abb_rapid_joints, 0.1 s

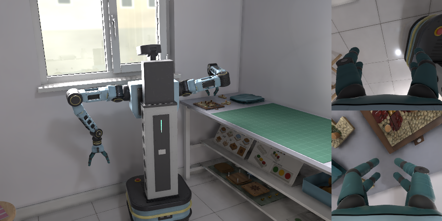R joints 56 110 -49 101 -79 88 108, 347 -562 822, 14 -5 -99, 38 93 1, 31, tips 19 -23 131, 19 23 131, -19 23 131, -19 -23 131. L joints 55 103 -134 127 -157 31 -30, 101 394 458, 0 0 -100, 0 -100 0, 112, tips 19 66 131, 19 -66 131, -19 -66 131, -19 66 131. Torso joints 454. Base. Camera -1837 407 1365, 93 -24 -28, -26 -97 -2
T_ROB_R: MoveAbsJ [56.3,110.3,-48.9,101.2,-79.5,88.4,107.8], vmax, fine, tool0;
T_ROB_R: g_MoveTo 30.5;
T_ROB_R: Set_thumb [18.6,-23.2,131.0];
T_ROB_R: Set_index [18.6,23.5,131.0];
T_ROB_R: Set_middle [-18.6,23.3,131.0];
T_ROB_R: Set_ring [-18.6,-23.1,130.8];
T_ROB_L: MoveAbsJ [55.4,103.3,-134.1,127.0,-156.5,31.5,-29.7], vmax, fine, tool0;
T_ROB_L: g_MoveTo 111.7;
T_ROB_L: Set_thumb [18.6,66.1,131.1];
T_ROB_L: Set_index [18.6,-66.1,131.0];
T_ROB_L: Set_middle [-18.6,-66.1,131.0];
T_ROB_L: Set_ring [-18.6,66.1,131.0];
Set_torso [454.2];
Set_base [0.0,0.0,0.0];

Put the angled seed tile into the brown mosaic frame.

T_ROB_R: MoveAbsJ [54.3,102.8,-45.7,87.6,-87.3,83.9,105.9], vmax, fine, tool0;
T_ROB_R: g_MoveTo 30.7;
T_ROB_R: Set_index [18.6,24.1,130.8];
T_ROB_R: Set_middle [-18.6,22.9,130.9];
T_ROB_R: Set_ring [-18.6,-23.5,130.5];
